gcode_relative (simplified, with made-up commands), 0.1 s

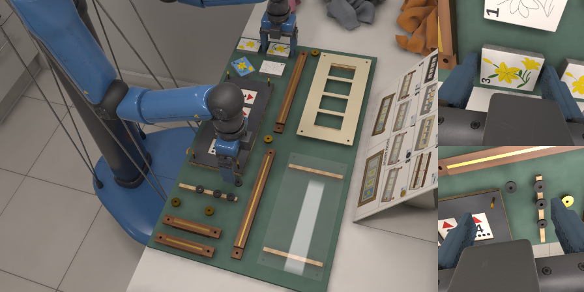R 456 -232 120, 0 0 -100, 0 -100 0, 94. L 433 253 28, 0 0 -100, -100 0 0, 80. Base. Camera 725 -796 1074, -28 51 -82, 94 33 -11

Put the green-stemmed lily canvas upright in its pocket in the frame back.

T2 G91 G1 X-0.1 Y0.1 Z-0.6 A0.0 B0.2 C0.0 S40.0
